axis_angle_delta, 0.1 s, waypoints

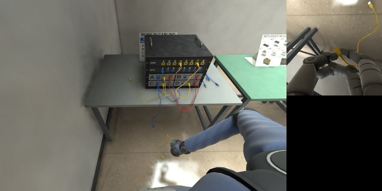R 531 -467 407, 49 -47 -73, 39 87 -30, 0, tips 0 0 168, 15 25 176, -15 -24 120. Base. Head -14 46. Camera 133 -27 1572, 67 -16 -72, -24 -97 0

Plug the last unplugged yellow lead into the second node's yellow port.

position: 0.0 0.0 0.1; thumb: 0.0 1.5 -1.1; index: 0.0 -2.4 -0.9; middle: 0.0 -0.1 -0.1
head: 0.1 0.0
